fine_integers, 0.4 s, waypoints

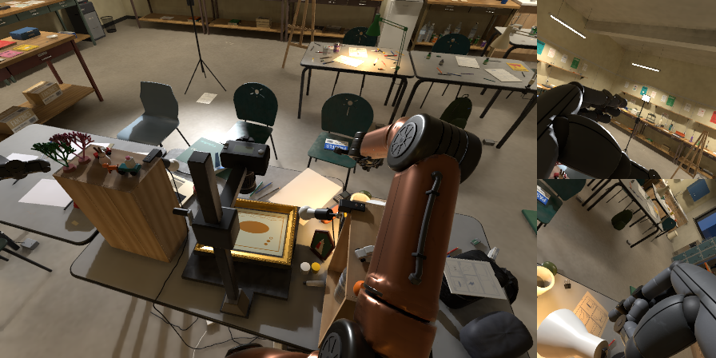R 444 -655 1287, -1 -14 -99, 30 -94 13, 0, tips 18 37 68, 15 40 105, 5 37 62, -8 34 56. L 371 87 1736, 46 -88 -10, -84 -39 -38, 81, tips 13 10 103, 18 -89 104, 3 -89 105, -11 -90 102. Camera 51 -40 1892, 61 -35 -71, -49 -87 0
44356,-65522,128667,29657,4604,-454,0,1770,3698,6753,1475,4049,10475,490,3682,6217,-836,3368,5559,37086,8693,173605,15045,-13712,17331,8060,1260,1026,10333,1776,-8897,10428,333,-8946,10526,-1057,-9014,10208

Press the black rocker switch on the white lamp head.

37044,-73709,121887,30205,-2000,-471,0,1813,3735,6702,1469,4018,10456,484,3679,6300,-813,3332,5574,37093,8695,173601,15046,-13715,17334,8060,1260,1026,10333,1776,-8897,10428,333,-8946,10526,-1057,-9014,10208
